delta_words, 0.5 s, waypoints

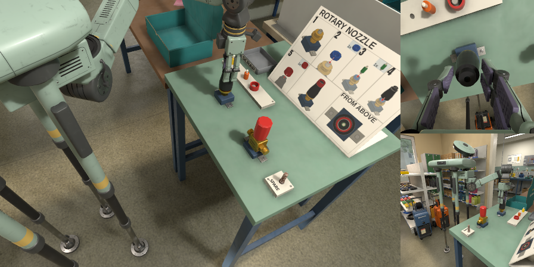R 113 564 699, 0 100 1, 19 1 -98, 46. Base. Camera 1543, 3 79 61, 100 -4 0

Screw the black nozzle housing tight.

R right 0 ccw 17 close 19 B500500500
